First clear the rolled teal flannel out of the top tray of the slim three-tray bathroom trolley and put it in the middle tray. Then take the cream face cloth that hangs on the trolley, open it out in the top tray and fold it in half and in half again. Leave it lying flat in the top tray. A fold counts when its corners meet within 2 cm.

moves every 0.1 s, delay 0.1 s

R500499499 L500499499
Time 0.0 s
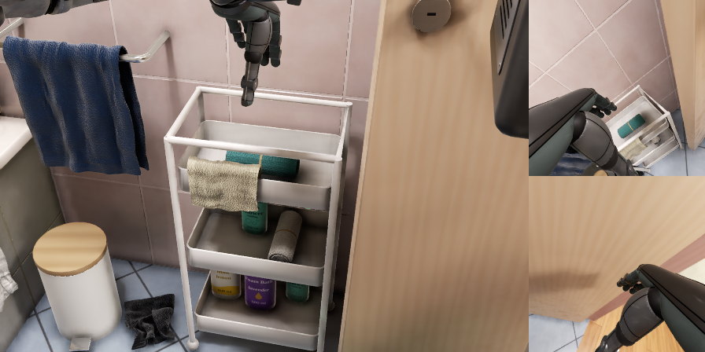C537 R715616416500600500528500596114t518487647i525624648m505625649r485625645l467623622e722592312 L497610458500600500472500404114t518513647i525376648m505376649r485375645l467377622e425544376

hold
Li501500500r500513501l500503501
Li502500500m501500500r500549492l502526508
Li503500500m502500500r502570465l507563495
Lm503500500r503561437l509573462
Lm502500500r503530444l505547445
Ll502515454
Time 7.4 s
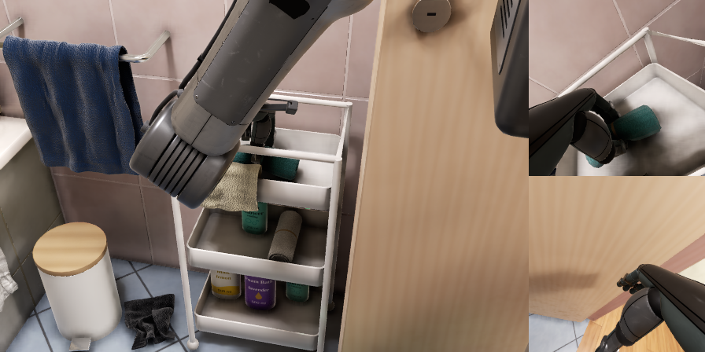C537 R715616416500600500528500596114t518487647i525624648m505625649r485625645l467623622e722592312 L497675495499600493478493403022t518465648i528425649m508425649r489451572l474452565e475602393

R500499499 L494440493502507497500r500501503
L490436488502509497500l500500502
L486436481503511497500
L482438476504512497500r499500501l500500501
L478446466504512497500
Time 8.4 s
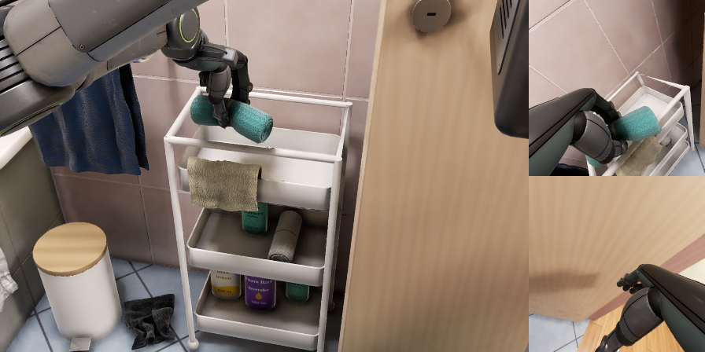C537 R715616416500600500528500596114t518487647i525624648m505625649r485625645l467623622e722591312 L482637473506600504452506412023t518466648i528425649m508425649r488452577l474453569e435567375

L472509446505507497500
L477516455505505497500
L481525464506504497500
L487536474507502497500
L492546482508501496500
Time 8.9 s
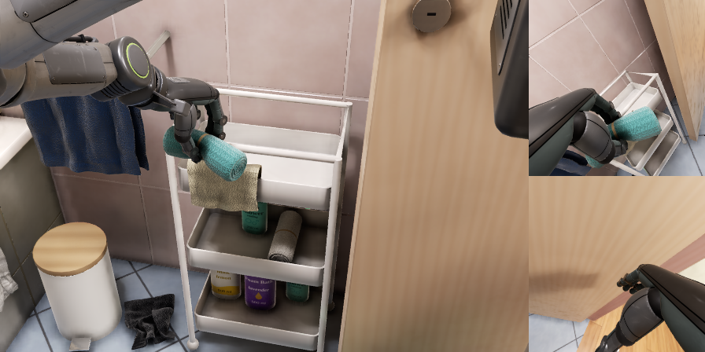C537 R715616416500600500528500596114t518487647i525624648m505625649r485625645l467623622e722592312 L473642455510599510445514417023t518466648i528425649m508425649r488452577l474453569e429553358

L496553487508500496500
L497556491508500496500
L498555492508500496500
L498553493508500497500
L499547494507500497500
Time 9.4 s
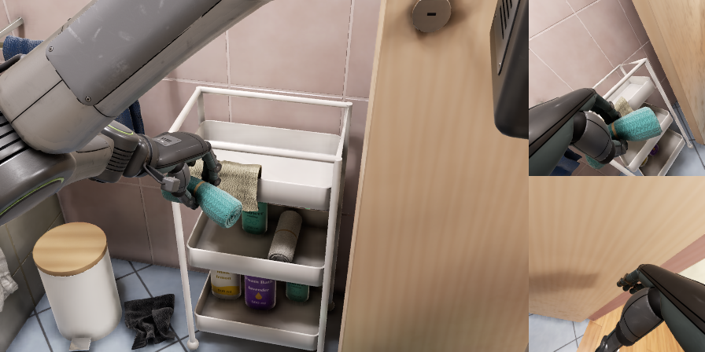C537 R715616416500600500528500596114t518487647i525624648m505625649r485625645l467623622e722592312 L470665449517596522446527420023t518466648i528425649m508425649r488452577l474453569e441572350

L500537495506500498500
L500524496504500499500
L500512498
L500505498501500500500
L500501499
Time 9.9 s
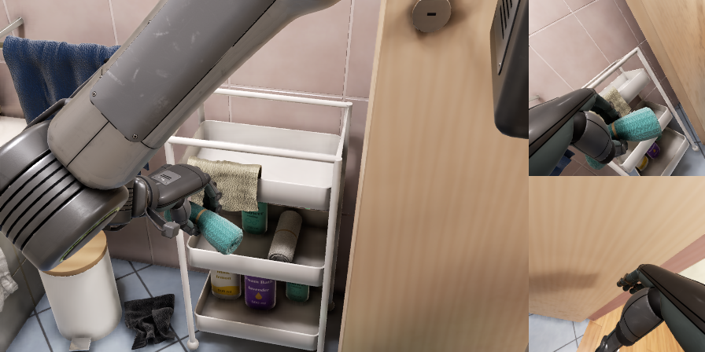C537 R715616416500600500528500596114t518487647i525624648m505625649r485625645l467623622e722592312 L470677448519594528447534422023t518466648i528425649m508425649r488452577l474453569e451584350

hold
hold
hold
hold
hold
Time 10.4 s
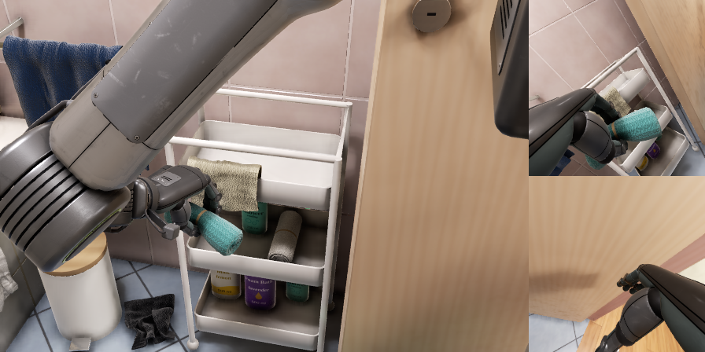C537 R715616416500600500528500596114t518487647i525624648m505625649r485625645l467623622e722592312 L470678448519594528447534422023t518466648i528425649m508425649r488452577l474453569e451584351

hold
R500502499 L500502499
R500508499e500509500 L500508499e500509500
R500517499e500518500 L500516500e500517500
R500526499e499525499 L500525500e500525500
R500532499e496530498 L500531500e503530502
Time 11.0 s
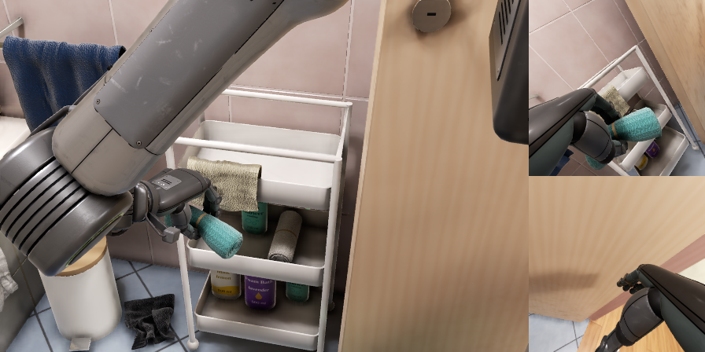C537 R715618416500600500528500596114t518487647i525624648m505625649r485625645l467623622e721594312 L470680448519594528447534422023t518466648i528425649m508425649r488452577l474453569e451586351

R500531499e496530499 L500531499e502530501
R500529499e498529499 L500528499e501529500
R501528499e500528500 L500527500e500528500
R501527499e501527500 L500526500e499527500
R500527499e501527500 L500526500e500528500
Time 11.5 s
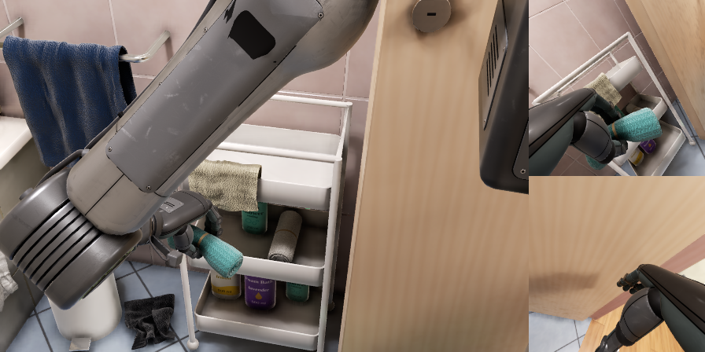C537 R715631416500600500528500596114t518487647i525624648m505625649r485625645l467623622e720606311 L470693448519594528447534422023t518466648i528425649m508425649r488452577l474453569e452598351

R500527500e500528500 L500527499e500528500
R500526500e500527500 L500526499e500527499
R500525499e501526500 L500525499e500526499
R500521499e505523501 L500520500e497523498
R500514499e506517501 L500513500e496517497
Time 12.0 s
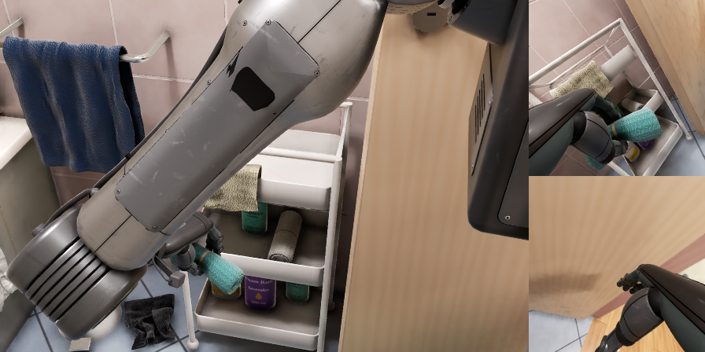C537 R715642416500600500528500596114t518487647i525624648m505625649r485625645l467623622e720617312 L470704448519594528447534422023t518466648i528425649m508425649r488452577l474453569e452610351

hold
hold
hold
L500500499
hold
